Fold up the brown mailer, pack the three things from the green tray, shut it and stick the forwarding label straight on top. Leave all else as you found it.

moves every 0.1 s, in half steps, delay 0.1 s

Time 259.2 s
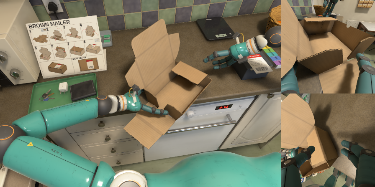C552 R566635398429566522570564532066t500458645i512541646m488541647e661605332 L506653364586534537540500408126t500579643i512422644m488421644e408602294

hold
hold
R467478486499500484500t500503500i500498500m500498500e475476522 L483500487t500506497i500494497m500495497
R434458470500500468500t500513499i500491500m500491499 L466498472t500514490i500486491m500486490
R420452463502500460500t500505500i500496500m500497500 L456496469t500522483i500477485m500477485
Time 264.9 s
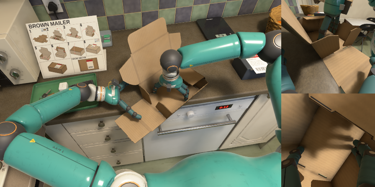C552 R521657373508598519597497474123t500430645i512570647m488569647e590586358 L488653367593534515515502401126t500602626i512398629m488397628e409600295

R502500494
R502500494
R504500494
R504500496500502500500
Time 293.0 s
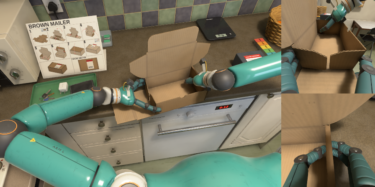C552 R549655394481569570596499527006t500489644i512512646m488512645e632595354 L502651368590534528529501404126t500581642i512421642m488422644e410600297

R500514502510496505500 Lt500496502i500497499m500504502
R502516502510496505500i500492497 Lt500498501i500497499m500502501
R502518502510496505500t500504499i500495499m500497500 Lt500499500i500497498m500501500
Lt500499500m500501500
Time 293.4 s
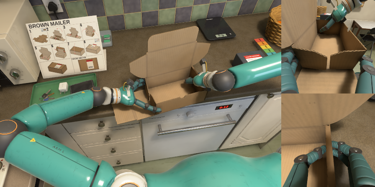C552 R549655394481568571596499527006t500489644i512512646m488513645e632595354 L502651368589534528530502404126t500583641i512418641m488421643e410600297

Lt500500501i500497498m500499500
Lt500498502i500499500m500500501
Lt500491504i500504502m500505502
Lt500486506i500508504m500509504
Lt500491504i500504502m500505502
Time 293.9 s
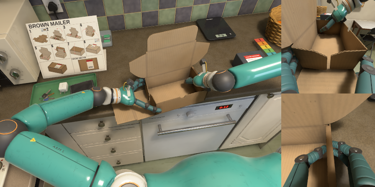C552 R548655394480568571596499528006t500490645i512513647m488514646e632596354 L502652368589534528530502405126t500582641i512418641m488421643e410600297

Lt500494503m500506502
Li500500501m500505502
Lt500495503i500499500m500503502
R502518502512496505500 Lt500496502m500502501
R502520502 Lt500497501i500499499m500502501
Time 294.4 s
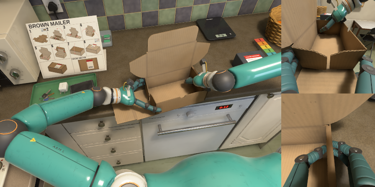C552 R548655394480568571596499528006t500491644i512513647m488514646e632596354 L502651368590534528530502404126t500583641i512418642m488421643e410600297

R502522502512498505500 Lt500498501i500498499m500501501
Lt500499501m500501500
R500502502500500500500 Lm500501500
hold
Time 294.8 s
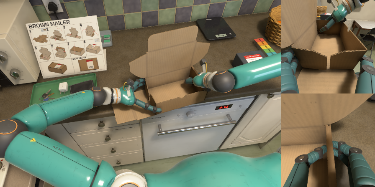C552 R548655394480569570596500527006t500491644i512514647m488514647e632595354 L502652368589535529530502405126t500584640i512416641m488421643e410600297

Rt500503498
hold
hold
R500502500498498500500t500503499i500496499m500497499 Lt500498501
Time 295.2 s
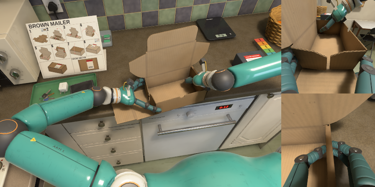C552 R548655395481568570596499527006t500490644i512513647m488513647e632596354 L502651368589534528530502405126t500584641i512416641m488420643e410600297

R500502500494498498500t500501500i500499500m500499500
R500500500494500498500t500499500i500501500m500501500 Li500499499
R500500500494500498500t500498500i500502500m500502500 Lt500499500m500501500
R500500500492500498500t500497500i500504500m500504500
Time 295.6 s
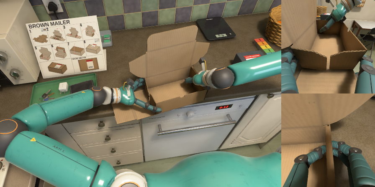C552 R548655394481572567596499528008t500489645i512514647m488514647e632595354 L502651368589534528530502405126t500584641i512416640m488420643e410600297

R500498502492500498500t500497500 Lm500501501
Rt500496500m500502500 Lt500496502i500502501m500504502
Lt500492504i500505503m500507504
Rt500497501 Lt500488505i500509504m500511504
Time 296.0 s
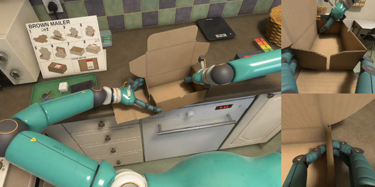C552 R548655395482575564596500528015t500485645i512517647m488517647e632594354 L502651368589534529530502405126t500583641i512416640m488420643e410600297

Lt500490504i500506503m500510504
Lt500494503i500503501m500507503
Rt500499500 Lt500497502i500501500m500505502
Lt500498501i500499500m500504502
Lt500498501i500500501m500501501
Lt500499500i500499500m500499500
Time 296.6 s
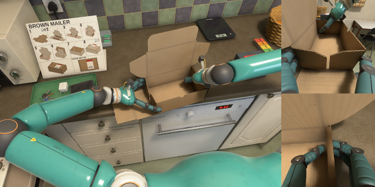C552 R548655395482575564596500528018t500482645i512517647m488517647e632594354 L502652368589534529530502405126t500582641i512418642m488420643e410600297

Lt500501499i500499499m500499499
Lt500503498i500498498m500498498
Lt500504497i500496497m500496497
Lt500514489i500486491m500485490
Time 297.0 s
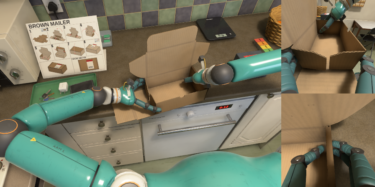C552 R548655395482575564596500528018t500482645i512517647m488517647e632594354 L502652368589534529530502405126t500584640i512416640m488417641e410600297

Li500488493
Li500491494
hold
hold
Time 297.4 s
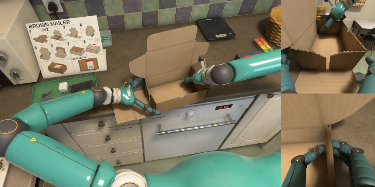C552 R548655395482575564596500528018t500482645i512517647m488517647e632594354 L502652368589535529530502405126t500597630i512404632m488404633e410600297

Lt500501500m500499499
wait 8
Rt500505500i500494500m500495500 L482496493t500491507i500509506m500509506
L465492488t500488510i500513509m500512509
Rt500505500i500494500m500494500 L459492484t500488509m500512508
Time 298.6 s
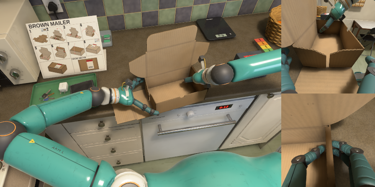C552 R548655395482575564596500528012t500485645i512514647m488514647e632594354 L498651367589535529530502405126t500591635i512410637m488410637e409600293

Rt500505500i500493499m500494500 L461492482t500487508i500511507m500512507
Rt500505500i500493499m500494500 L464490474502502500500t500487507i500513507m500514507
Rt500504498i500496498m500497498 L468490466504502498500t500489505i500513505m500512505
R502502496500502500500t500511495i500491496m500492496 L471490458504500498500t500492503i500512503m500510503
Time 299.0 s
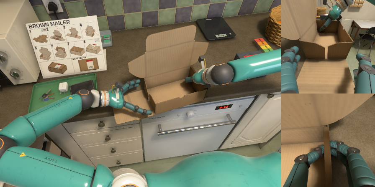C552 R548655395482575564596500528006t500488646i512511648m488511648e632594354 L490649361590533529529503404126t500576644i512425645m488426646e405602283

R504502492500506500500t500517490i500486493m500487493 L473488454504500498500t500495501i500510501m500511501
R505500488500508500500t500518490i500486493m500486493 L473488454504502498500t500496500i500513500m500513500
R505500488500506500500t500518491i500485494m500486494 L473490456506502498500t500495500i500512500m500512500e496522436
R505500490500506500500i500485494 L473492456506502498500t500490500i500505500m500505500e500512440
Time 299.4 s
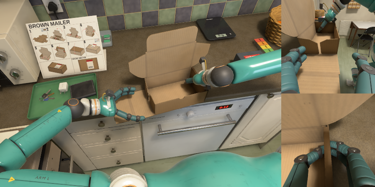C552 R549655392485575565597500523004t500489645i512510646m488510646e631594354 L484646351590531530529507405111t500569645i512441646m488441647e403608268

R503500490500508500500 L475496455504502498500t500490500i500504500m500504500
R503500488500508500500 L480500459504502500500t500490500
R505500488500506500500 L482502461504502500500t500500501i500506501m500505501
R505500490500506500500 L484508461504502498500t500501500i500501500m500501500e507500457
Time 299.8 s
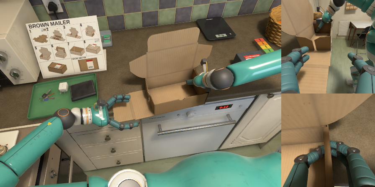C552 R550655390488575565598500518004t500489645i512510647m488510646e630593354 L479646342591529530528509405097t500559646i512445647m488445647e404610255

R505500490500508500500 L486512465504500498500t500501500i500502500m500501500e510492463
R503500490500508500500 L488516467504500498500t500490500i500507500m500507500e510492467
R503500490500506500500 L488518467504502498500t500496500i500499500m500499500
R504500494 L488518467
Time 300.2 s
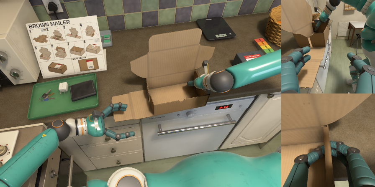C552 R551655388492575566599500513004t500489645i512509647m488510646e629593354 L476649334591527531528512405089t500555646i512449647m488449647e406609248

R502500498 L490516469502500500500
L495510480502500500500
hold
L500500500
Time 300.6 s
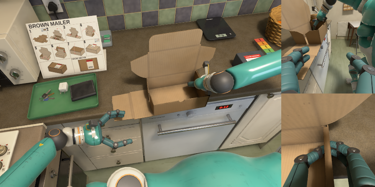C552 R552655387492575566599500513004t500489645i512510647m488510646e629593354 L475651330591526531528513405094t500556646i512445647m488445647e408609243

hold
Rt500514494i500489496m500489496 L500500498t500497500i500504500m500503500
Rt500505498i500496499m500496499 L502506492t500489500i500512500m500511500e502490498
Rt500499500i500501500m500501500 L501510486498498498500m500511500e506486492
Rt500498500i500502500m500502500 L501510482t500492500i500512500m500511500e507488488
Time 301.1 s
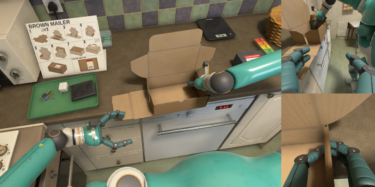C552 R552655387492575566599500513005t500488645i512510647m488511647e629593354 L475652328592526531528513405081t500550646i512452647m488451647e408608242

R500496500496502500500t500497500i500503500m500503500 L501510482496498500500t500495500i500510500m500511500e507492486
R502470498484506501500t500496500i500504500m500504500 L501512482496496500500t500496500i500505500m500505500e509494483
R504442494472512504500t500487500i500513500m500511500 L501512482498496498500t500495500i500505500m500505500
R501430490466514506500t500480500i500520499m500519500e507466478 L501512484498498498500t500498500i500501500m500501500
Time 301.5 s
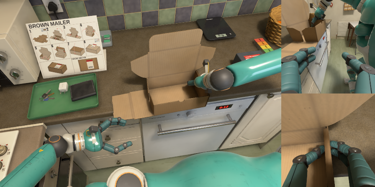C552 R552651387493580560600502509013t500484645i512514647m488515647e630590352 L475655325591526533531510406064t500543646i512462647m488461647e410606239

R497432488466512506500t500475500i500525499m500525500e501468482 L501514486496498498500t500495499i500508499m500509499
R491446485468512506500t500479500i500523500m500523500 L499516490496496500500t500497500i500501500m500502500e504488500
R483460479468512506500i500515500 L500520494496496500500t500491498i500506499m500506499e502486506
R474476473470512506500 L502522498496496498500t500498500i500498500m500498500
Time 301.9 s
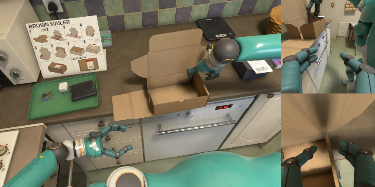C552 R551638383494592539600508498066t500457646i512540647m488540647e628584350 L475658322590526535534508406055t500538646i512466646m488466647e411604239

R468488470474510504500 L502522500496496498500
R464492468474510504500 L500522502496496498500
R462496468474510506500 L500524504496496498500
R462498468474510506500 L500526506496494498500
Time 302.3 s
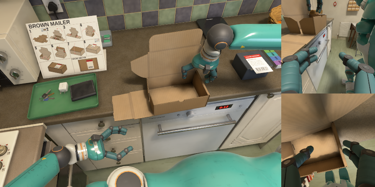C552 R543635375492598519599510488074t500454646i512545647m488545647e621584353 L475663322590526536537504407054t500536646i512465646m488465646e409605242

R466500470476516505500 L500526506496494500500
R479500481480550507500e482490499 L500522506498494500500
R494500494486586507500e493480490 L498520508498494498500
R500500498490602505500 L499516512498494498500
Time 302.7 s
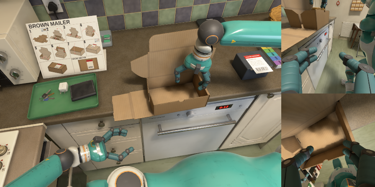C552 R537635370490599505590511459074t500454646i512545647m488545647e617582353 L475668324588526540541502409055t500537646i512465646m488465646e408606245

R500502500490604505500 L499512516498492500500
R500502500488604507500e497478484 L499510520498490500500
R500500500490604507500 L497506524498490500500
R500498500490604505500 L498502526500490500500
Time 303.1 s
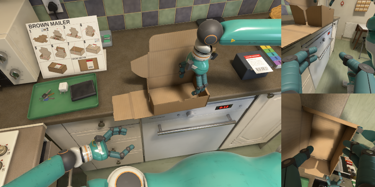C552 R537635370490599505533509406074t500454646i512545647m488545647e616577350 L475671328586526545547500411055t500537646i512465646m488465646e406607248

R500502502490600505500 L498500528500488500500
R499520510492576504500 L498502528500488500500
R495540516494548502500 L500502528500488502500
R493550520496538502500e485506509 L498502528500488500500
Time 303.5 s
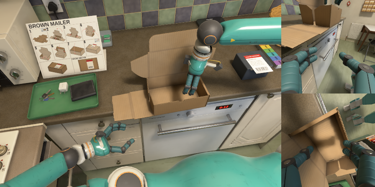C552 R537638371490599506469502405074t500454646i512545647m488545647e615576349 L474671334581526552554500416055t500537646i512465646m488464646e405608251

R493550520496534502500 L498502528500490500500
R497558516498526502500 L498502526500490500500e495500518
R499568512498520500500 L497502524500488500500e497496518
R498562506 L499500516
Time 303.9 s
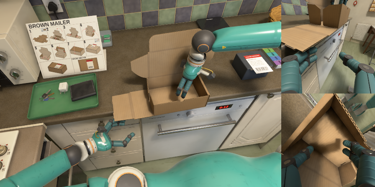C552 R536651375490599506448500415074t500454646i512545647m488545647e612579352 L474672340577526558561500420055t500537646i512465646m488464646e404609255

R498548502
R500536500
R500528498
R502528500500500500500
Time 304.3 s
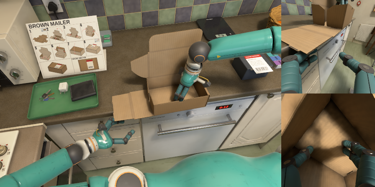C552 R536658376490599506445499416074t500453645i512545646m488545647e611581354 L474671341576526560562500422055t500537646i512465646m488464646e404609255

hold
hold
R502528500t500501501
Rt500502501i500502502
hold
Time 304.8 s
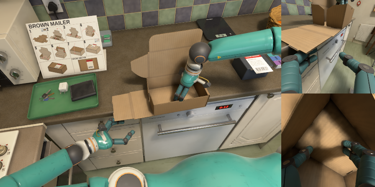C552 R535658376490599506445499416075t500453645i512544645m488545647e611581354 L474672341576526560562500422055t500537646i512465646m488464646e404609255

Ri500502503
L500500504
hold
Ri500503503
Rt500503501
hold
Ri500504502 L498480504502500502500
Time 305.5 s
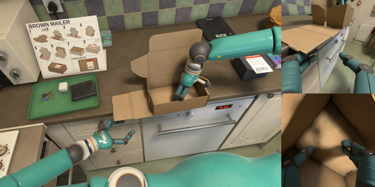C552 R535658376489599505445499416074t500453646i512544647m488545647e611581354 L474671342576526560562500422055t500537646i512465646m488464646e404609255

Rt500503500 L496444506506502506500
L496430506513506511500
Rt500503500i500504502 L500438508519508515500
L501452510523512517500
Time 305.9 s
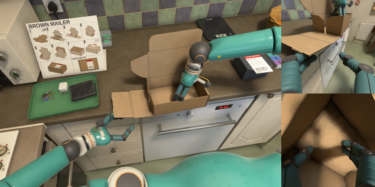C552 R536658376489599505446498416074t500453646i512544647m488545647e611582354 L474660342576526560560509420055t500537646i512465646m488464646e407605248

L501466510525514519500
Ri500504502 L503472512525514521500
Ri500505502 L507472514525516521500i500499501
L509476515527516520500
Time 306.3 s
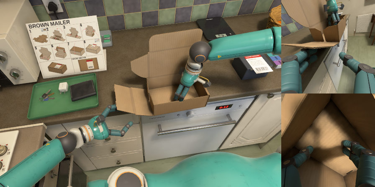C552 R536658376489599505446498416074t500453645i512544647m488545647e611582354 L474652344578527557548533419055t500537646i512465646m488464646e408604248

L507480518527516520500e493510512
L507482518525518519500
Rt500503500i500505501 L505484518525518519500i500498500
L505488520525518519500
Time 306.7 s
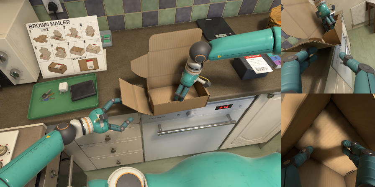C552 R536658376489599505446498416074t500454645i512544647m488545647e611581354 L476648347581528552530555422054t500537646i512465647m488464646e406605251

L507488522525518517500
Rt500503501 L509486521527520516500
Ri500505502 L509488521527518518500
L511488523525518517500i500497500
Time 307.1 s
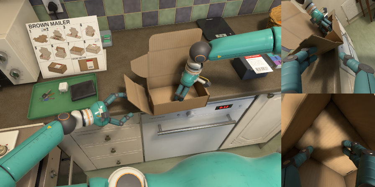C552 R536658376489599505445499416074t500454645i512545646m488545647e611581354 L478645351584530546511573433055t500537646i512465647m488464646e405606258

L511488523525520515500
L513490523527520514500
L515490523527520514500
L516490525525522515500
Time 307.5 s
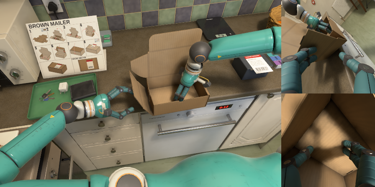C552 R536658376489599505445499416074t500454646i512545646m488545647e611581354 L481642355587531539492586449055t500537646i512464647m488464646e404606266

L518490525525522515500
Ri500506502 L520492525527522512500
L520494525527522510500
L528494526523522515500i500499500
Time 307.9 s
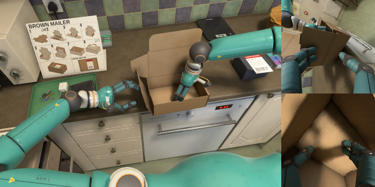C552 R536658376489599505445499416074t500454646i512545646m488545647e611581354 L485640359589533530476592470055t500537646i512463647m488464646e404606276

L542496526519522519500
L554498525513522521500i500500499
L560500525508520526500i500501500e523484577
L551502519502516530500i500501500e526474567
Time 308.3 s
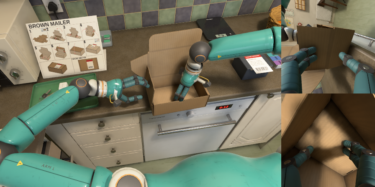C552 R536658376489599505445499416074t500454646i512545647m488545647e611581354 L495639364588543520459590488055t500537646i512463646m488464646e407604291

Rt500503500 L535504512496508532500
L522506507492500535500
L516504505492498537500
L514506505492498539500i500501500
